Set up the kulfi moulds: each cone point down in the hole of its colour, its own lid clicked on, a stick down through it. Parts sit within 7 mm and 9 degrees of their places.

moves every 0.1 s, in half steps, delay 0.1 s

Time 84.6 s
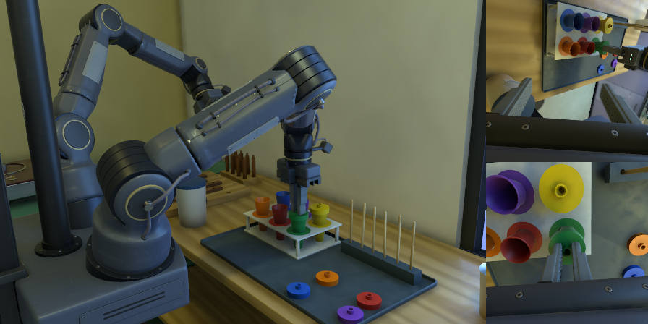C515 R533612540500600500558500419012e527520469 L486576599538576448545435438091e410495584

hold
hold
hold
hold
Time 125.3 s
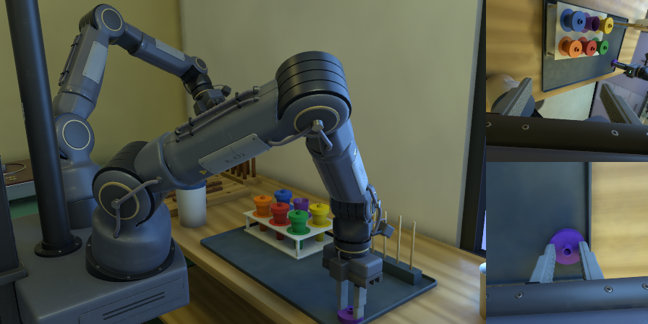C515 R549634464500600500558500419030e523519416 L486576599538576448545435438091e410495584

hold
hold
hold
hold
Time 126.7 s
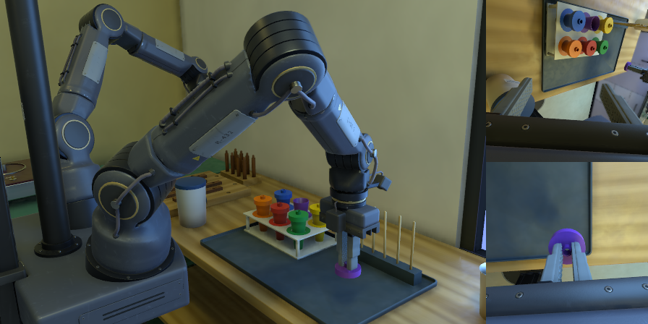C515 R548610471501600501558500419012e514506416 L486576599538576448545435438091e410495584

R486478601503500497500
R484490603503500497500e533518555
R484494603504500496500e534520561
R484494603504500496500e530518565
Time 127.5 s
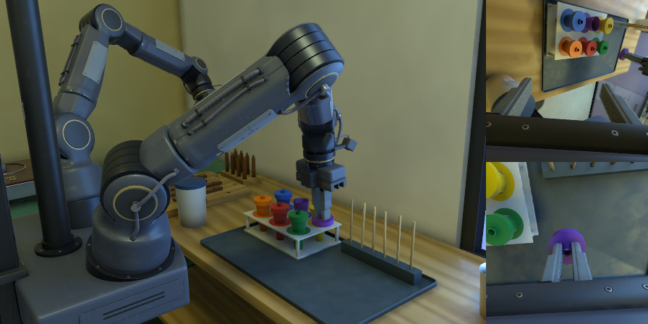C515 R543604516506600505558500419012e524510442 L486576599538576448545435438091e410495584

R484492605503500494500e509524585
R486494604504500496500
R486494604504500496500
R484494603504500496500
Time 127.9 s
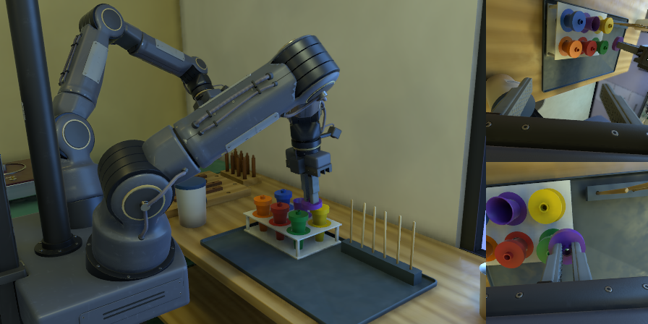C515 R540603539509599507558500419012e526515460 L486576599538576448545435438091e410495584

R483494601504500496500
R485494593504500496500e485532578
R490498570
R495502541503500497500
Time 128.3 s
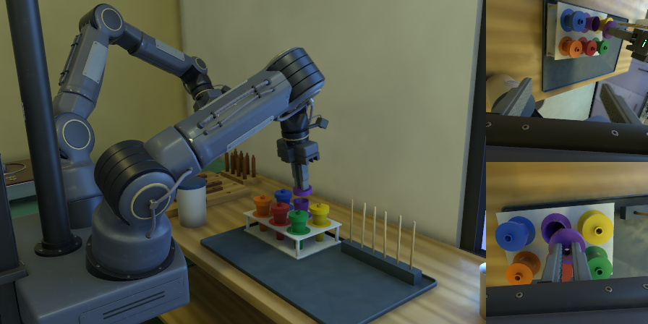C515 R537602561512599508558500419012e523521479 L486576599538576448545435438091e410495584

R498500517
hold
R500500497
hold
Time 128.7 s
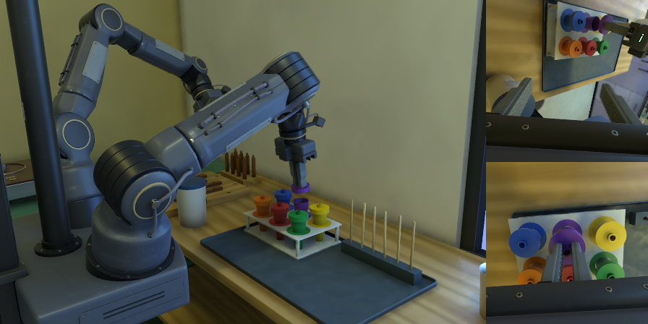C515 R537602565513599509558500419012e522523484 L486576599538576448545435438091e410495584

hold
hold
hold
R500498494
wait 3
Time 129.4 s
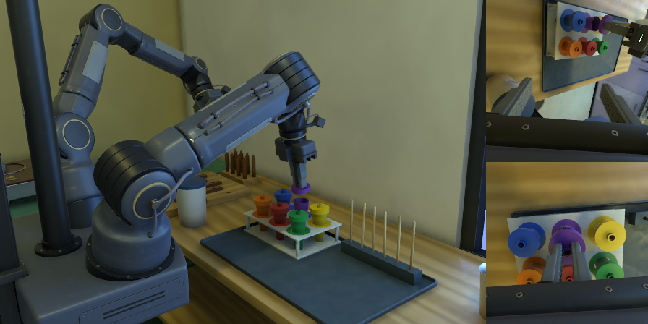C515 R537603564513599509558500419012e522523484 L486576599538576448545435438091e410495584

R497510497
R496524496
R497530494
R496526496
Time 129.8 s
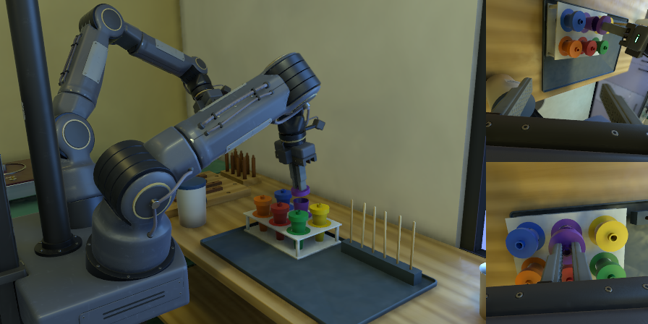C515 R536605564513599509558500418012e522524484 L486576599538576448545435438091e410495584

R497516497
R500508500
R504504501499500501500
R507502504497498503500
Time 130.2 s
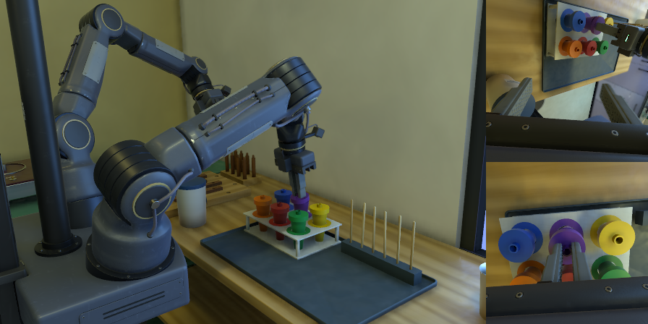C515 R536610564513599509558500419012e523526485 L486576599538576448545435438091e410495584

R506504503495498509500
R501508499491500513500
R500510497489500515500
R499508499491500513500
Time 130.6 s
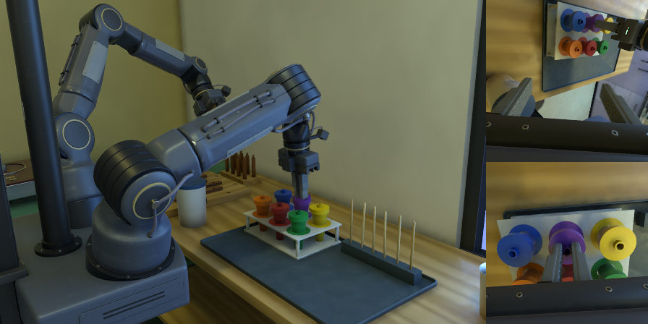C515 R537611565507600505559500419012e523530487 L486576599538576448545435438091e410495584

R497506497495500509500
hold
R500502497
hold
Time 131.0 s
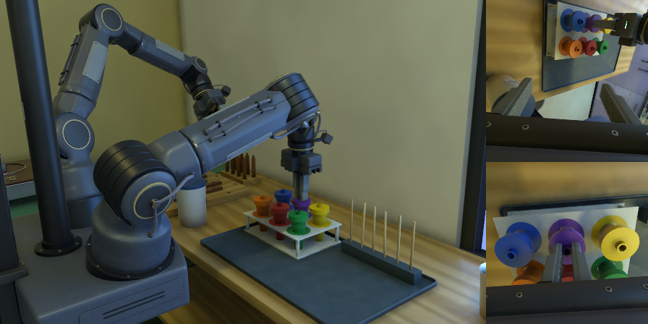C515 R537612565500600500559500419012e523533490 L486576599538576448545435438091e410495584

R500504497
R500510497
R500520497
R498528496
R498534496
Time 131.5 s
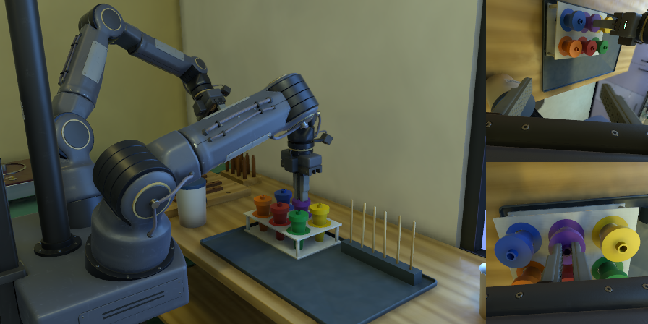C515 R537613565500600500559500419012e523533490 L486575599538576448544435438091e410495584

R498536496
hold
hold
hold
R498522496e506516500
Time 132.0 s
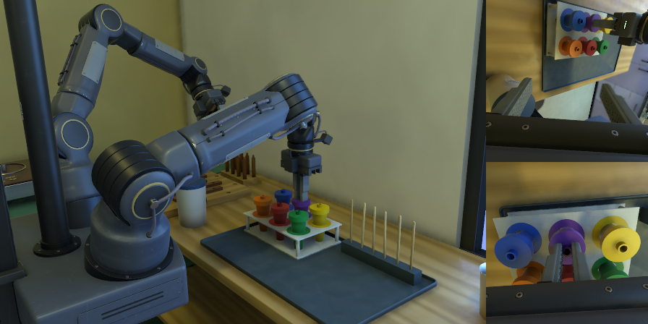C515 R537613565500600501558500419012e522534491 L486576599538576448544435438091e411495584

R498508496e504508498
R498496496e503500497
R498484496
R498482496
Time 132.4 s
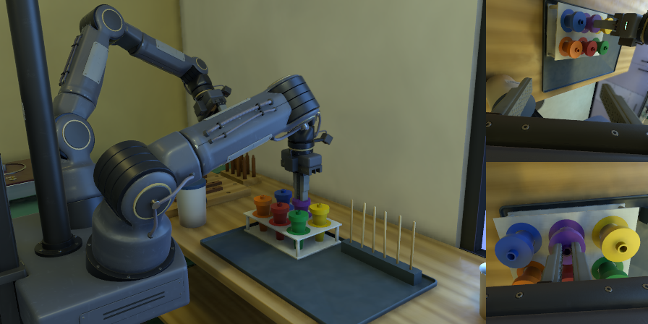C515 R537612565500600500559500419012e523534490 L486576600538576448545435438091e410495584

R498488496
hold
hold
R499504499
R499508499
